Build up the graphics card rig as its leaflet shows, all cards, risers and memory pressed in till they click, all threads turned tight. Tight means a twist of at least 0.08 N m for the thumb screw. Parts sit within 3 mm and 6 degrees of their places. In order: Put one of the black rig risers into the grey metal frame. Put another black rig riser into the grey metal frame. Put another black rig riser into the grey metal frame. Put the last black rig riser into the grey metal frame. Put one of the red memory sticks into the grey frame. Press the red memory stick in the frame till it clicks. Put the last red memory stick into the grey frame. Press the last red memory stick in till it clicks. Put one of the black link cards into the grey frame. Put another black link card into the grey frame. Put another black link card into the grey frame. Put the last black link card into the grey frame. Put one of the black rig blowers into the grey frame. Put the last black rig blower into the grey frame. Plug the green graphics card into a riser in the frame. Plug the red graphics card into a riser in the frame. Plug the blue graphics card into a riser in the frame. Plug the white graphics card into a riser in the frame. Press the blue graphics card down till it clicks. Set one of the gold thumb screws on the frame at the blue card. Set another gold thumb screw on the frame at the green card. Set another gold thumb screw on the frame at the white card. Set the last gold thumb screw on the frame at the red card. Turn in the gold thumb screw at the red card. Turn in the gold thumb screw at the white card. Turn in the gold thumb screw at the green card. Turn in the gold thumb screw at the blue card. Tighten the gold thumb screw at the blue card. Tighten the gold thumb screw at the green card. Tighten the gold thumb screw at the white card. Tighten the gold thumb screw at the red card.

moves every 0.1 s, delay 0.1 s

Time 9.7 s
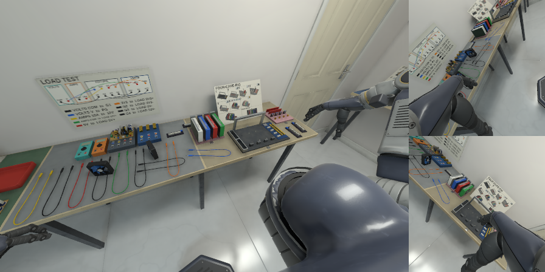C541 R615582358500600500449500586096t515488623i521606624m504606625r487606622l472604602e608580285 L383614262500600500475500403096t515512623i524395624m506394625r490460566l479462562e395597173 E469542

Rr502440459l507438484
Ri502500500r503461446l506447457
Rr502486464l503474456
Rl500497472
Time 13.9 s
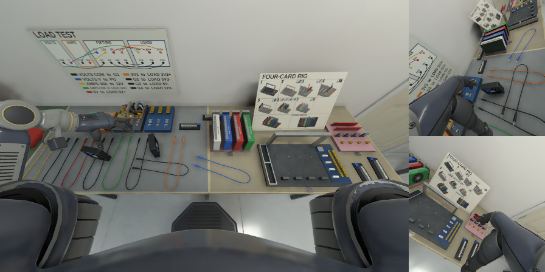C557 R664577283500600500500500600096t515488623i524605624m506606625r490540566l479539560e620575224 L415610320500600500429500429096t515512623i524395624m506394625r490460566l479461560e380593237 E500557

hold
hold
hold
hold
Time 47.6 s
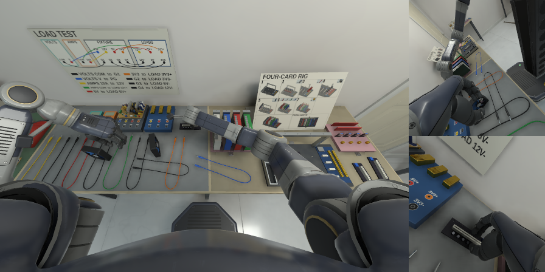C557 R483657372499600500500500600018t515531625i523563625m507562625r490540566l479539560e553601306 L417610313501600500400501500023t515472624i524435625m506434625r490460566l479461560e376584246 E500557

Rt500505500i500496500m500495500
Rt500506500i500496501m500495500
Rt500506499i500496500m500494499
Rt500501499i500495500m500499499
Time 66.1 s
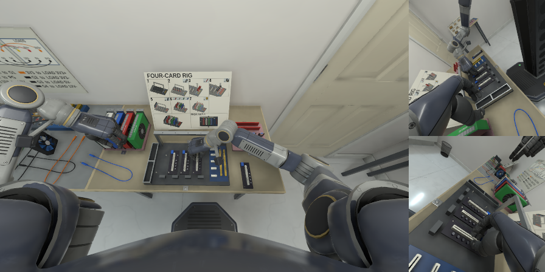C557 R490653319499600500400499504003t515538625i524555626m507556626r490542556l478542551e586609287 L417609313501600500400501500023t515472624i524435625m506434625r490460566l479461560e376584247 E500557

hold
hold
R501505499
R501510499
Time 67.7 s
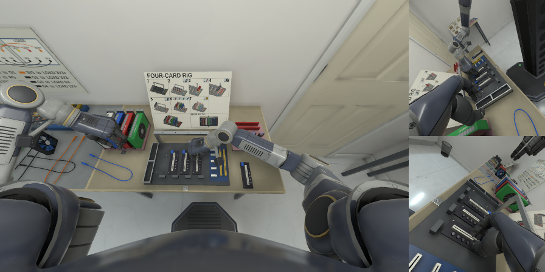C557 R490654319499600501400499504003t515538625i524555626m507556626r490542556l478542551e586609287 L417609313501600500400501500023t515472624i524435625m506434625r490460566l479461560e376584247 E500557

Rt500499500i500501500m500501500r500499500 L540509484e505512495
R501498500t500498500i500502500m500502500r500499500 L548511482e506512498
R503490499t500497500i500503500m500503500 L551512483e507513503
R506481499t500496500i500504500m500504500 L552512484e507514508
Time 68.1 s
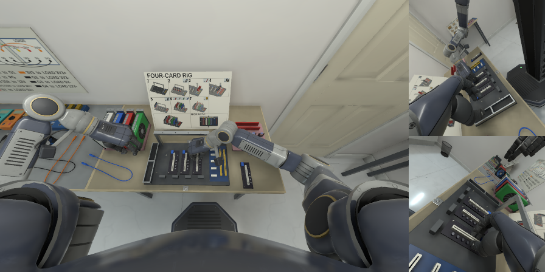C557 R490654319499600500400499504006t515536625i524556626m507557626r490542556l478542551e586609287 L430613308500600500400500500023t515472624i524435625m506434625r490460566l479461560e378589245 E500557

R518478498t500492499i500509499m500508499r500500503l500499503 L553512485e507513514
R530478497t500494499i500507499r500499503 L553511487
R540481497i500505500r500499507l501498506 L553511488
R546483497l500499503e529491477 L554512490
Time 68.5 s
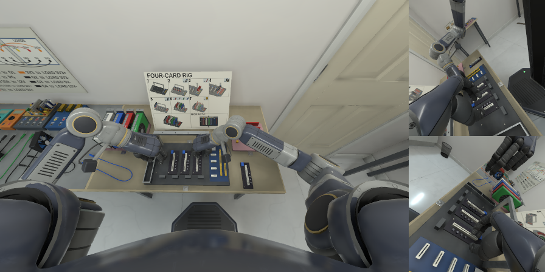C557 R498645319499600501400499504020t515529624i524564625m507564625r490541558l478541553e592606285 L456619300500600500400500500023t515472624i524435625m506434625r490460566l479461560e381594251 E500557

R548484496e529489475 L554512492
R549484497499500499500i500499500m499500500r500500502l500500502 L553512494
R549484497r500500502 L553512496
R549483497r500500502 L553513498501501500500
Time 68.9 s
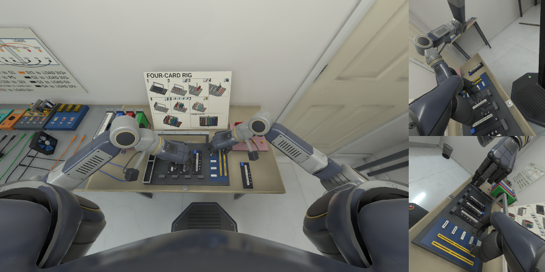C557 R518637318499600501400499504023t515528624i524566626m507566625r490541564l478540556e604602273 L479624297500600500400500500023t515472624i524435625m506434625r490460566l479461560e388600268 E500557

R549483497r500500502l500500502 L553513500
R549483496e517486474 L553512502e542507540
R549484496e515485475 L553512504e544505536
R549484497l501499501e512486478 L553513506e546504531
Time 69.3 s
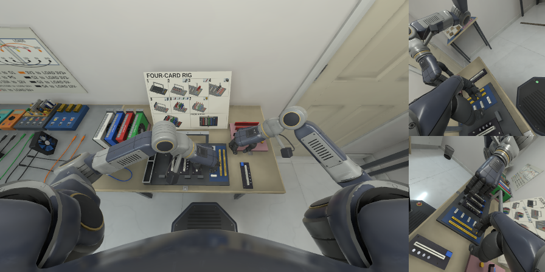C557 R540630316499600501400499504023t515528624i524565625m506566625r490540566l478540559e612598260 L503630297500600500400500501023t515472624i524435625m506434625r490460566l479461560e405604288 E500557

R548483497e510487481 L552513508e547502526
R548483497e509487483 L552513510e546499523
R548484497499501499500e508486485 L550512512
R547484497e508485488 L547512513
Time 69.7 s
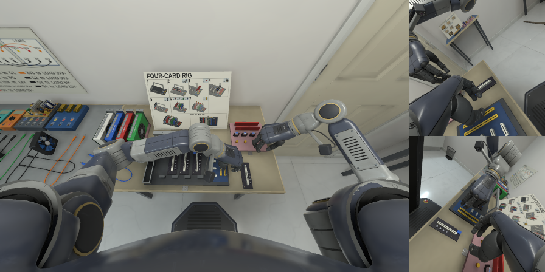C557 R561623315499600501400499504023t515528624i524565625m506566625r490540566l479539560e617592250 L526636300500600500400500501023t515472624i524435625m506434625r490460566l479461560e426604301 E500557

R547483497e508485490 L541514512
R547483497e507485493 L535516511
R546483497e506485496 L522520509
R544484497e506484497 L510523506
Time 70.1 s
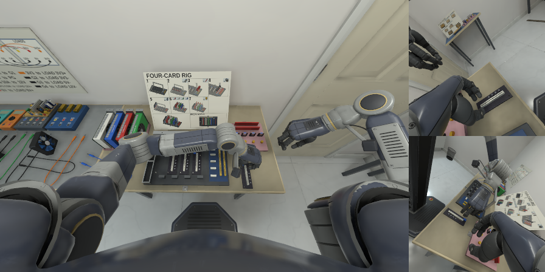C557 R583615314499600500400499505023t515528624i524565625m506566625r490540566l479539560e619586245 L545642304499600500400499501023t515472624i524435625m506434625r490460566l479461560e443602306 E500557

R535487497e507480497 L502515503
R525490497e507478497 L499504501
R513494498e505484498 L498500500500500500500
hold
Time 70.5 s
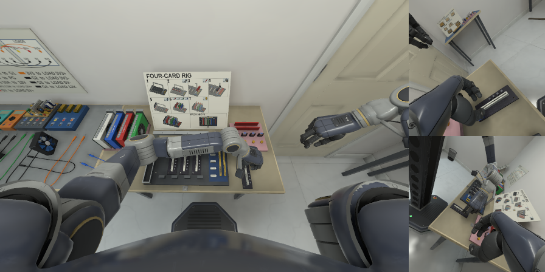C557 R599610313499600500400499505023t515528624i524565625m506566625r490540566l479539560e622578243 L548649306500600500400500501023t515472624i524435625m506434625r490460566l479461560e445604304 E500557

L499499500
hold
hold
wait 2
R498500498 L498499499
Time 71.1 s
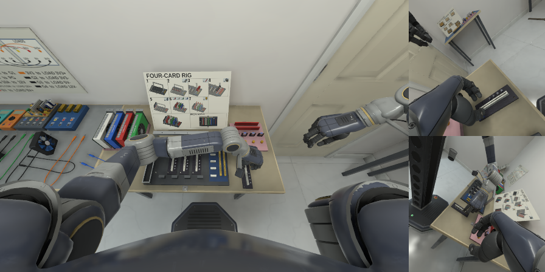C557 R600609313500600500400500505023t515528624i524565625m506566625r490540566l479539560e623576243 L548649306500600500400500501023t515472624i524435625m506434625r490460566l479461560e445604304 E500557

hold
hold
hold
L498508500
L498516500500501500500
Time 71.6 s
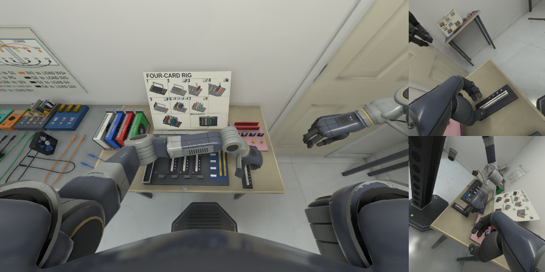C557 R600610313500600500400500505023t515528624i524565625m506566625r490540566l479539560e623576242 L548649306500600500400500501023t515472624i524435625m506434625r490460566l479461560e445604304 E500557

L498517499
L499514498500501499500
L499508499
hold
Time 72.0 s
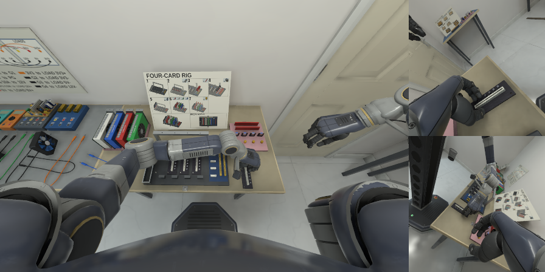C557 R600610313500600500400500505023t515528624i524565625m506566625r490540566l479539560e623576242 L547656306500600500400500503023t515472624i524435625m506434625r490460566l479461560e444607302 E500557

hold
hold
Lt500495500i500505500m500505500
hold
Lt500495500i500505500
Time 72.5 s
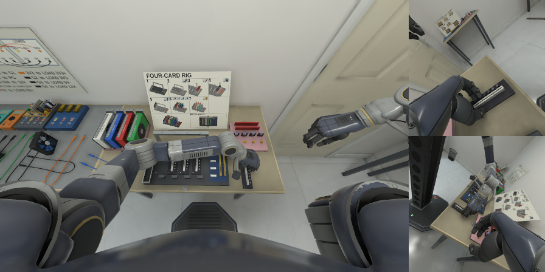C557 R600610313500600500400500505023t515528624i524565625m506566625r490540566l479539560e623576242 L547656306500600500400500503019t515470624i524437625m506437625r490460566l479461560e444607302 E500557

Lt500495500i500505500m500505500
Lt500496500i500505500m500505500
Lt500496500i500505500m500505500
Lt500495500i500506500m500505500
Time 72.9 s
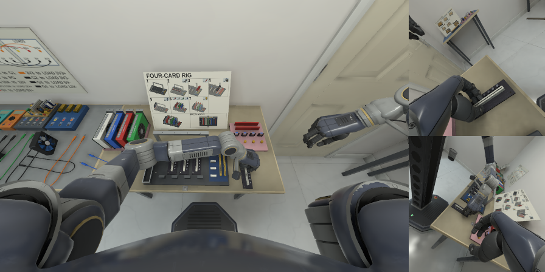C557 R600610313500600500400500505023t515528624i524565625m506566625r490540566l479539560e623576242 L547656306500600500400500503007t515465625i524443626m506443625r490460566l479461560e444607302 E500557

Lt500500499i500501500m500503500
Lt501493497i499503498m500502498r500500499
Lt501486495i498506497m499505497r500500497l501500498
Lt502481493i498508496m499506496
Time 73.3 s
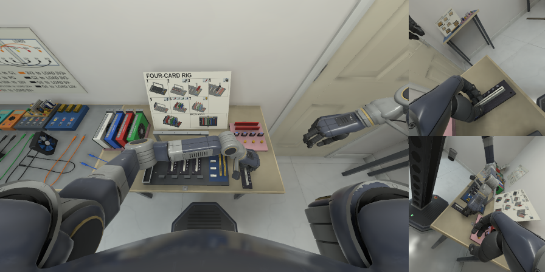C557 R600610313500600500400500505023t515528624i524565625m506566625r490540566l479539560e623576242 L547656306500600500400500503005t515464624i524444625m507445625r490460566l479461560e444607302 E500557

Lt502483494m499507497r500500497l501500497
L498495500r500500497l501500497
L497487500r500500497
L489481501r500500497l500500498
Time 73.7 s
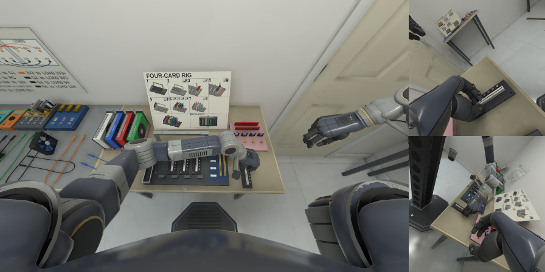C557 R600610313500600500400500505023t515528624i524565625m506566625r490540566l479539560e623576242 L547655306500600500400500503003t515463624i523445625m506445625r490460562l479461556e444607302 E500557

L475480502r500500497l500500498
L461483505e467498497
L452489506r500499497l500499498e459499491
L447493507500500501500e456502485
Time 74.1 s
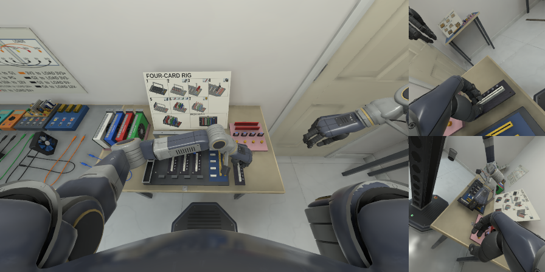C557 R600610313500600500400500505023t515528624i524565625m506566625r490540566l479539560e623576242 L535647308501600500400501503003t515463624i523445625m506445625r490461559l479461554e434606302 E500557

R499499499 L446494507e456502480
L446494507m500507496r500499499l500499499e457500478
L446494507e459497476
L445495507e461495474
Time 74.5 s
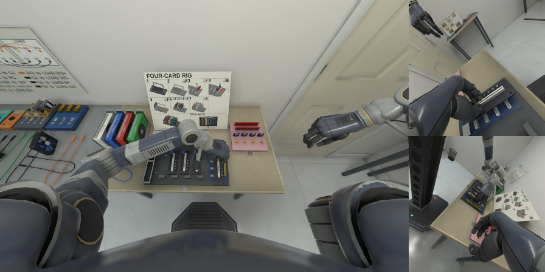C557 R600610313500600500400500505023t515528624i524565625m506566625r490540566l479539560e623576242 L511645312501600500400501502003t515463624i523445625m506445625r490459557l478460552e415607293 E500557

L445496507t501484495r499499499l500499499e464494472
L445496507e467493471
L446496507500499500500e471492471
L446496508r500498499
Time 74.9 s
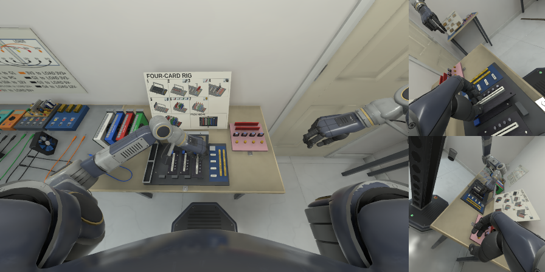C557 R600610313500600500400500505023t515528624i524565625m506566625r490540566l479539560e623576242 L488643315501600501400501502003t515463624i523445625m506445625r490458556l478458551e399605280 E500557

L445496507499500501500
L445496507
L446497508
L450500508e487491480
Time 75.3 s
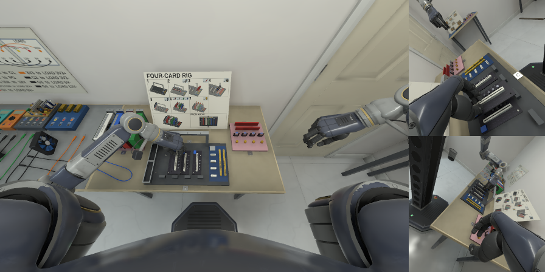C557 R600609313500600500400500505023t515528624i524565625m506566625r490540566l479539560e623576243 L464641319500600500400500501003t515463624i523445625m506444625r490457556l478458551e389601267 E500557

L456507506e490493483
L467515504e496499487
L482522502e501504492
L493519500
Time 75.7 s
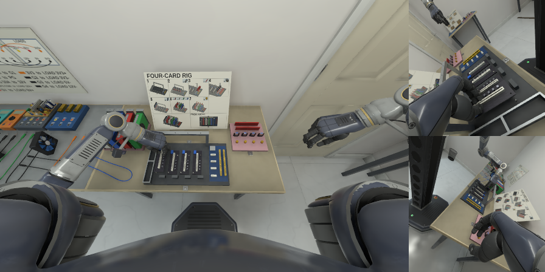C557 R601610313500600500400500505023t515528624i524565625m506566625r490540566l479539560e623576243 L447646322501600500400501501003t515463624i523445625m506444625r490457556l478458551e385600259 E500557

L498509499
hold
hold
hold
L500502500499499500500
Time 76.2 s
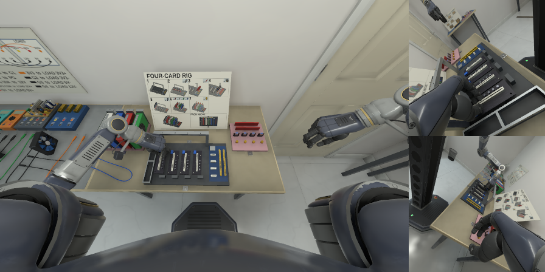C557 R600610313500600500400500505023t515528624i524565625m506566625r490540566l479539560e623576243 L446650322500600500400500502003t515463624i523445625m506444625r490457556l478458551e386601257 E500557

L500505501498499501500
L500504500
L499502499
L499502499
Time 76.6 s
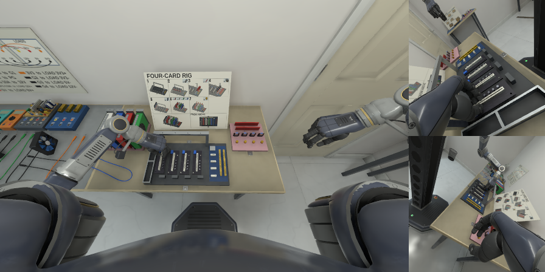C557 R600610313500600500400500505023t515528624i524565625m506566625r490540566l479539560e623576242 L446651322499600498400499501003t515463624i523445625m506444625r490457556l478458551e386601259 E500557

L499503499
L500503499
L500503499
hold
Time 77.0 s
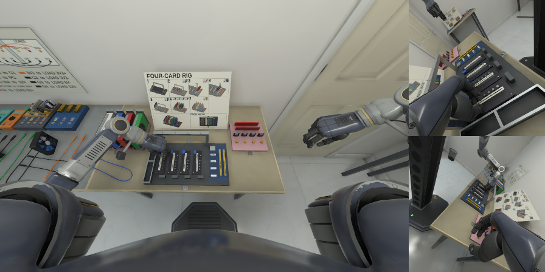C557 R601610313500600500400500505023t515528624i524565625m506566625r490540566l479539560e623576243 L446653322499600498400499501003t515463624i523445625m506444625r490457556l478458551e387602258 E500557

hold
hold
L499505499
L499511499
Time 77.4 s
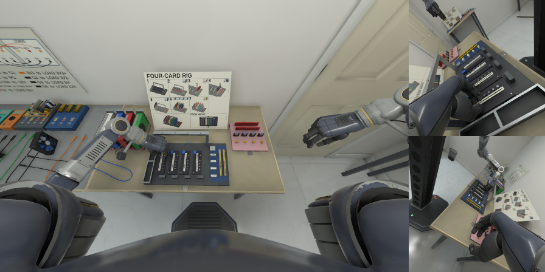C557 R601610313500600500400500505023t515528624i524565625m506566625r490540566l479539560e623576243 L446653322499600498400499501003t515463624i523445625m506444625r490457556l478458551e387602258 E500557

L500511499
L500514499
L499515500
L499514500
